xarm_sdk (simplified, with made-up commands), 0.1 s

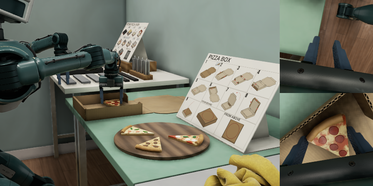R 496 118 822, 0 0 -100, 93 -38 0, 80. L 296 257 906, 0 -17 -98, -100 -1 0, 28. Base. Camera 57 -1303 1198, 37 90 -22, 92 -38 0
right.set_servo_cartesian([496.3, 117.8, 822.4, -179.9, -0.2, 67.8])
right.set_gripper_position(615)
left.set_servo_cartesian([296.4, 257.4, 906.3, 179.8, -9.9, -89.2])
left.set_gripper_position(217)
base.move(0.0, 0.0, 0.0)

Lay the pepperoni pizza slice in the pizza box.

right.set_servo_cartesian([496.3, 117.8, 816.4, -179.9, -0.2, 67.8])
right.set_gripper_position(708)
left.set_servo_cartesian([296.5, 257.3, 906.1, 179.7, -9.9, -89.1])
base.move(-0.3, 0.1, 0.0)
